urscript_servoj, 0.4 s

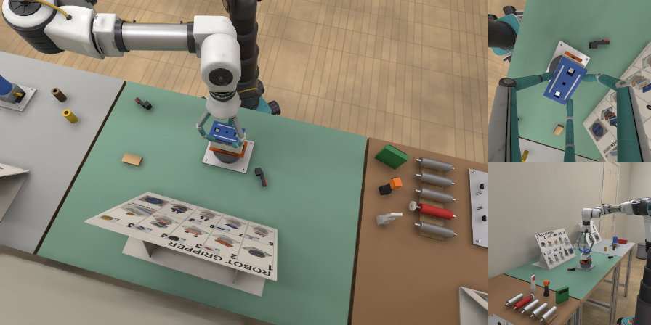R joints 70 74 -79 135 79 -89 109, 419 -307 149, 1 -1 -100, 68 -74 1, 66, tips 0 -45 199, 31 19 199, -33 19 199. Torso joints 411. Base. Camera 773 -474 875, -32 22 -92, 51 86 2
servoj([1.2240, 1.2839, -1.3724, 2.3596, 1.3771, -1.5459, 1.8962])
rq_move(158)
set_thumb([0.000, -0.045, 0.199])
set_index([0.031, 0.019, 0.199])
set_middle([-0.033, 0.019, 0.199])
set_torso([0.411])
set_base([0.000, 0.000, 0.0000])

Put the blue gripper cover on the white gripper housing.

servoj([1.2034, 1.2773, -1.3848, 2.3498, 1.3516, -1.5264, 1.8657])
rq_move(181)
set_thumb([0.000, -0.030, 0.197])
set_index([0.027, 0.008, 0.198])
set_middle([-0.029, 0.008, 0.198])
